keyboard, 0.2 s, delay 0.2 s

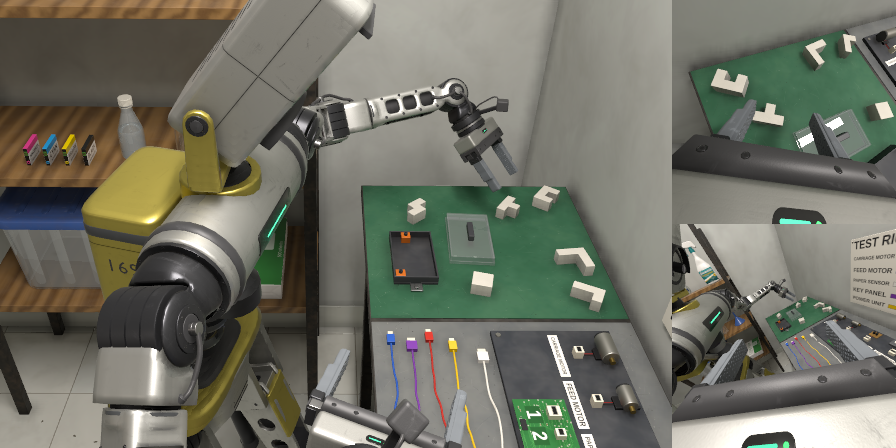R 68 538 456, 30 17 94, 94 12 -32, 110. L 367 810 1257, 57 71 -42, -59 -1 -81, 75. Base. Camera 880, 1 60 80, 100 -1 0

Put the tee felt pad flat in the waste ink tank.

L> d2 f12 w1
